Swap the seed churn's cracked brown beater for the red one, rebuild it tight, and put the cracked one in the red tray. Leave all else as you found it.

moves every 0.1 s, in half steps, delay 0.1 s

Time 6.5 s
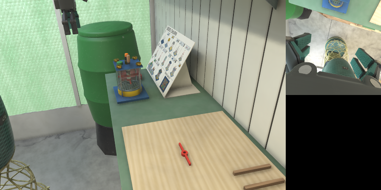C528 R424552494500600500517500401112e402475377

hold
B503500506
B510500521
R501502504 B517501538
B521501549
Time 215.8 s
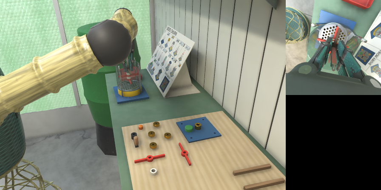C528 R476601513500600500597500523017e477539392

R501398502e482460504
R499414509e483464512
R496446533e484476535
R495474561e483490563
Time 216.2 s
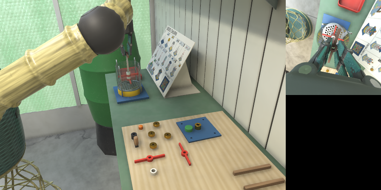C528 R476581513500600500597500523017e473531393

R495492592e480500591
R492500610e474504612
R490514617e471514615
R490532615e469524611
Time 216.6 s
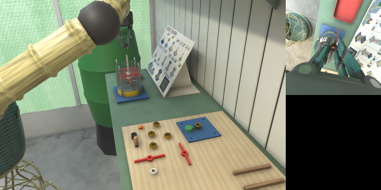C528 R475577531499600499597501523017e469530411

R493558601e476536594
R495580586e484546579
R495596569e491552562
R497604560e493556555
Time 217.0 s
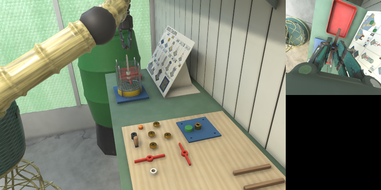C528 R474588553500600499597501523017e463538433

R497606554e494558551
R496602552e491556549
R497584543e490548541
R497562530e493538530
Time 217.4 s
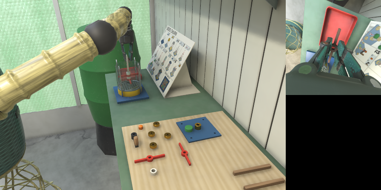C528 R473610565500600499597500523017e461550445

R497538518
R499520509
R499508504
hold
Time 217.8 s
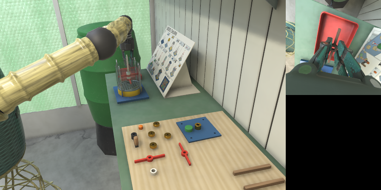C528 R473619570500600500597500523017e460556450

hold
hold
R499514498
R500530500
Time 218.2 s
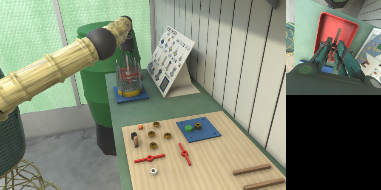C528 R473620570500600500597500523017e460556450

R500550500
R500558500e509532501
R500552500e509534501
R502536499
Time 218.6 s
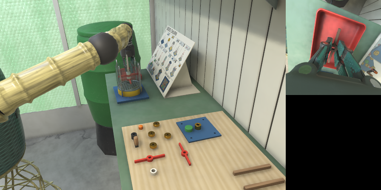C528 R472631570500600500597500523017e461560450

R500522500
R498512501
R498506501
hold
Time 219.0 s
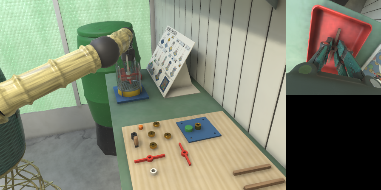C528 R473635570500600500597500523017e462563450

hold
R500500500500500500518
hold
hold
hold
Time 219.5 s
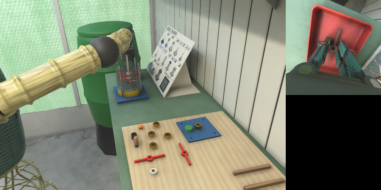C528 R473635570500600500597500523036e462564451

R499488498
R499472498
R501444497
R502416493e495458491
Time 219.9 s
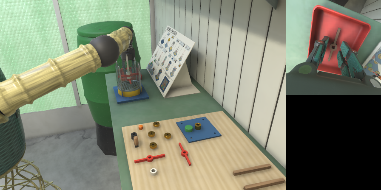C528 R473633570500600500597500523036e462562450

R506398479e503452476
R510396461e510448461
R517400448e515448449
R518404441
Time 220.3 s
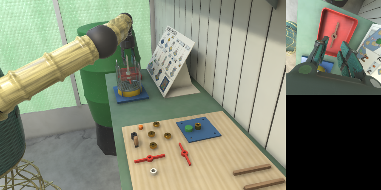C528 R474613565501600500597499523036e462551445

R521406436
R521406436499502503500e512450439
R521412430e514460434
R524426420e517464425
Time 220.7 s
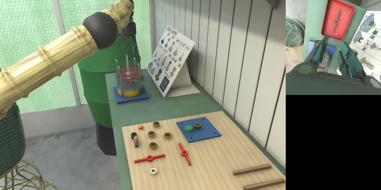C528 R479590550500600500597500522035e466538428

R531444408e520468415
R534464398e525478403
R536484391500502500500e529490396
R535496389e527498392
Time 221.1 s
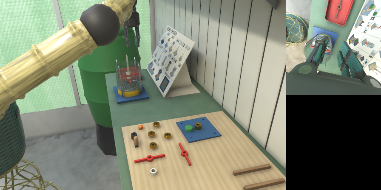C528 R484580533500600500597500522035e469533414

R535500389e523500398
R535502389e519504397
R535504389e514506396
R537508389e510510398
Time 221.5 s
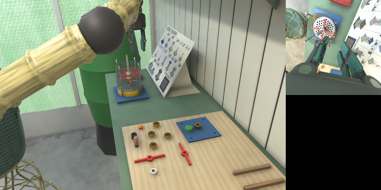C528 R491579510501600501598499521036e474532390

R537514389498502501500e507512401
R536522391e505520401
R534530394e504526404
R533538396e500528405
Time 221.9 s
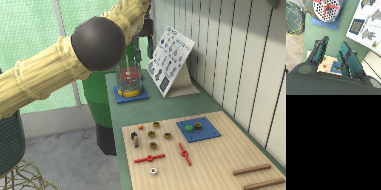C528 R499581486501600501598499521035e475535367

R533540396e497530408
R532540399e493532410
R532540399e488528413
R532542399498502501500e484528415
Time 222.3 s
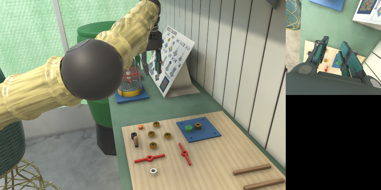C528 R506590463500600501598500521036e475542347

R532540399e483534415
R532540399e481536418
R532542399e477534419
R532542399e474534422
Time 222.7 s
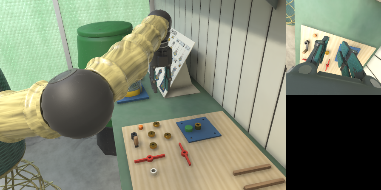C528 R513599441500600500598500520035e471549328

R532540399e471532425
R532540399500502500500e470534430
R532540399e467530431
R532542399e466530435
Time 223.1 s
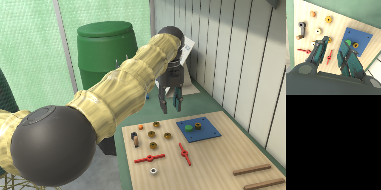C528 R520608419500600501598500519036e465556312

R531542403e468532441
R529544408e470532449
R522546427e477528461
R513548456497502499500
